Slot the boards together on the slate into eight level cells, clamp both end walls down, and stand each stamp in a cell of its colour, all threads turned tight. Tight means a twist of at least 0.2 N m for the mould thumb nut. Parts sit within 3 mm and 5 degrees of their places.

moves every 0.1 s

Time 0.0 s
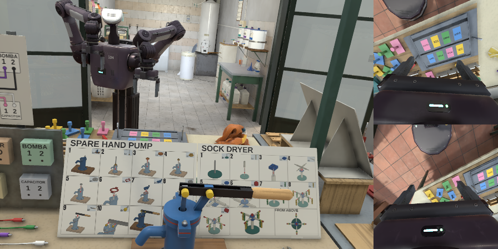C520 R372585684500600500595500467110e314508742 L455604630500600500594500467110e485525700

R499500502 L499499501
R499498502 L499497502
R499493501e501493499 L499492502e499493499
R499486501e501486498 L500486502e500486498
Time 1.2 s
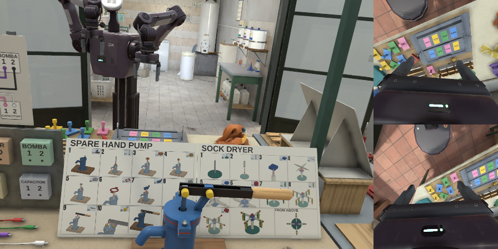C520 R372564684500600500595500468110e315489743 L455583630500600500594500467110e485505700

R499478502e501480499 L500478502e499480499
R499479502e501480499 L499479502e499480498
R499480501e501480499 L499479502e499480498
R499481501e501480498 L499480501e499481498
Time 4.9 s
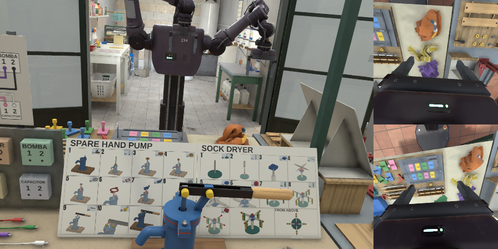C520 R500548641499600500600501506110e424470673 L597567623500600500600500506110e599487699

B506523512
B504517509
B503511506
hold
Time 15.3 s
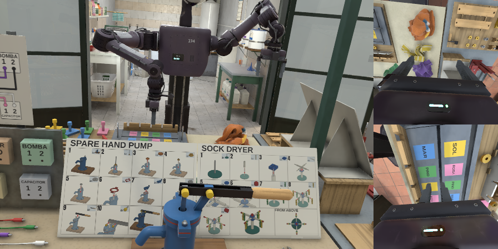C520 R468641623500600500510500400023e401540631 L608567624500600500600500509110e608487700

R515502445
R515502447
R514501448
R514501447
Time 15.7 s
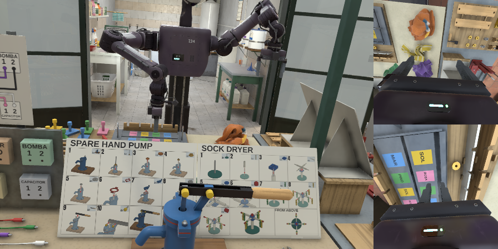C520 R474642599500600500510501400023e411540625 L608567624500600500600500509110e608487700

R514502447
R514503448
R512506456
R507511472
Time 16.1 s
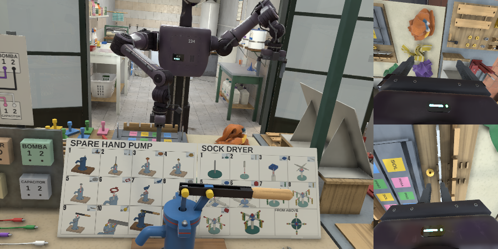C520 R479644579500600501510501400023e426542620 L608567624500600500600500509110e608487701

R502511486
R499506496
hold
hold
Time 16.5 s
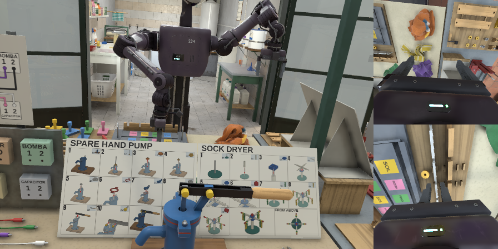C520 R479647575500600500510500400023e429544619 L608566625500600500600500509110e608487701

hold
hold
hold
R498499501
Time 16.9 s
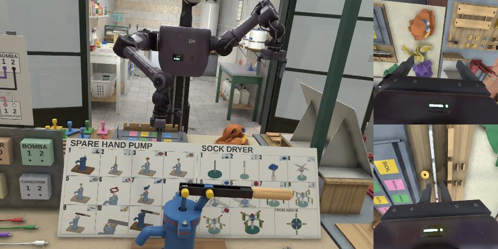C520 R480647575500600500510500400023e429544619 L608567624500600500600500509110e608487701

hold
R498499502
hold
R499499501
R499500501
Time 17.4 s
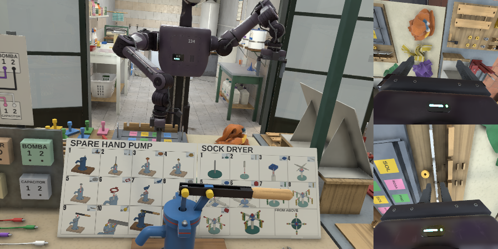C520 R479647575500600500510500400023e429544619 L608567624500600500600500509110e608487701

R499506501
R499514501
R498520501
R498522502
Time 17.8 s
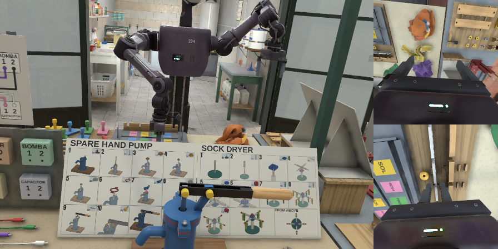C520 R479653575500600500510500400023e430547619 L608567624500600500600500509110e608487701

R499519501
R499515501500500500477
R499508501
hold
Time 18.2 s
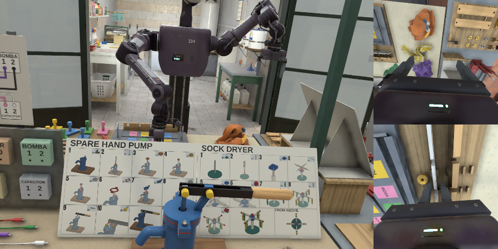C520 R479659575499600500510500400023e433551619 L608567624500600500600500509110e608487701

R499499501
hold
hold
R499498501
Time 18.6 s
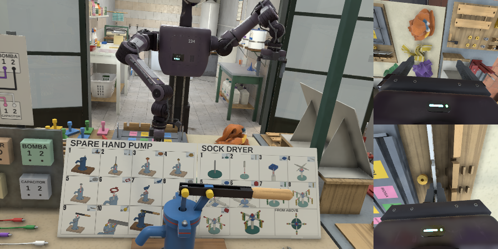C520 R479659575500600500510500400006e433551619 L608567624500600500600500509110e608487701

R499487501
R498475503
R493469516
R487471533e469479505
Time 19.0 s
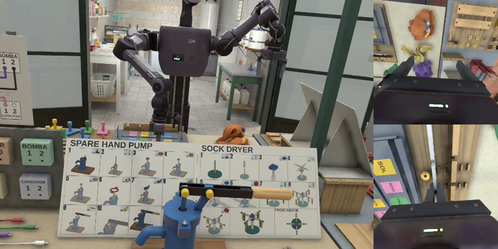C520 R478651578499600500510500400006e427546620 L608567624500600500600500509110e608487701

R483481545
R480493552
R480498555
R480499554
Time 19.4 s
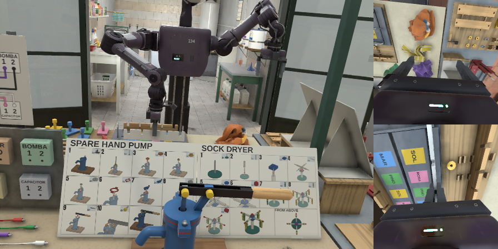C520 R471646600500600499510499400006e411541625 L608566625500600500600500509110e608487701

R481501553
R482504550
R487510535
R493516518e498506501
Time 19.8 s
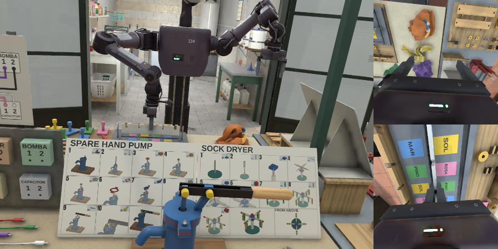C520 R465648620500600500510500400006e401543631 L608566625500600500600500509110e608487700

R497512507
R499504502
hold
hold
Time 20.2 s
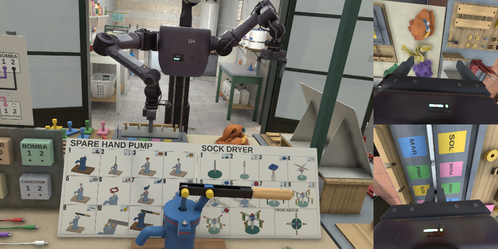C520 R465651622500600500510500400006e402544630 L608567624500600500600500509110e607487700

R499500501499500501500
R499502501499500502500
R499504501
R500504501
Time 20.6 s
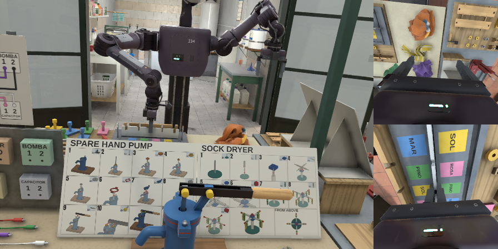C520 R464653622498600499510500400006e403545629 L608567625500600500600500509110e607487700

R500503501
R500501501
R500502501500500499500
R499503501
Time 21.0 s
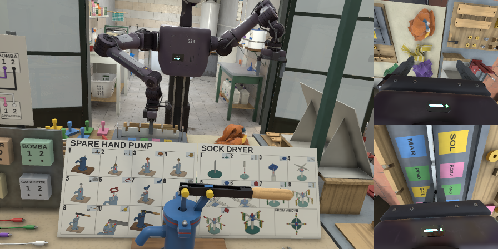C520 R465654622498600499510500400006e403546629 L608567624500600500600500509110e607487700

R498505501500500498500
R499505501
R499503501
hold
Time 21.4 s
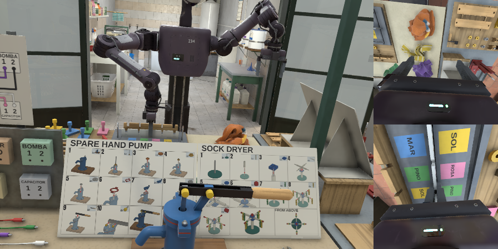C520 R465655622500600499510499400006e402547630 L608566625500600500600500509110e607487700

hold
R499501501500500500515
hold
hold
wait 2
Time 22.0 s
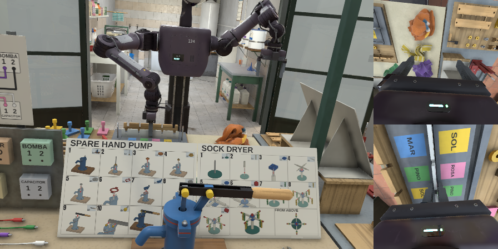C520 R465656622500600500510500400013e402547630 L608567624500600500600500509110e607487700

hold
R500492501
R500480501
R501469494500500500508
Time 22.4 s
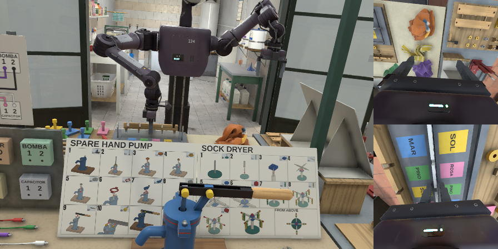C520 R465652622500600499510499400021e401545630 L608567624500600500600500509110e607487700

R504463484
R509470470
R514487456
R517499449
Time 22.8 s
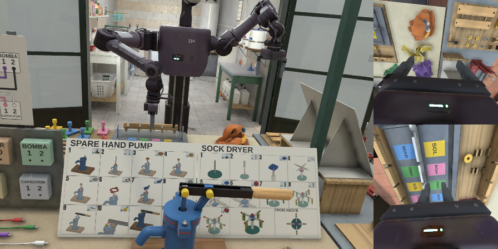C520 R468640609500600499510499400029e405539628 L608566625500600500600500509110e607487700

R517503447e532501485
R516503447e535501486
R516502448e538503487
R516502449e542505488
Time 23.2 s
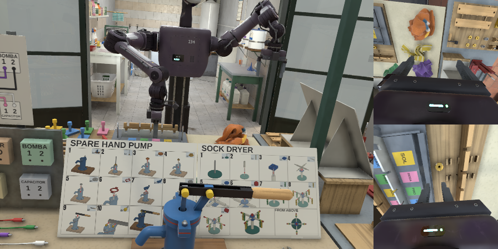C520 R475642584500600500510500400029e420540622 L608567624500600500600500509110e607488701

R515503450e546507491
R512507458
R508512474
R502511488
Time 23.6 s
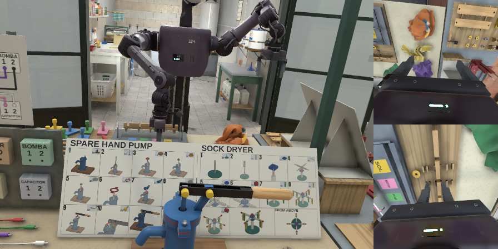C520 R480645566500600500510500400029e437544618 L608567624500600500600500509110e607487701

R499505497
hold
hold
hold
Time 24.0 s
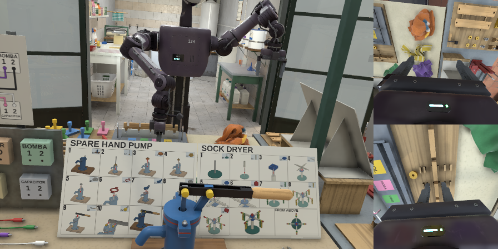C520 R480647565500600500510500400029e438545618 L608566625500600500600500509110e607487701

R499508501
R499516501
R498521501
R498521501
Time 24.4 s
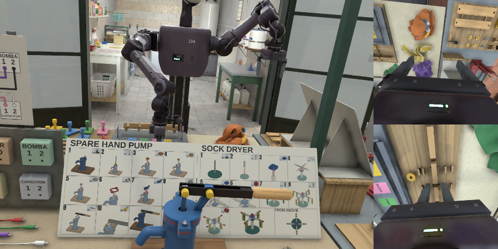C520 R480653565500600500510500400029e440549618 L608567624500600500600500509110e607487701

R498519502
R498514502
R499508502
R499502501
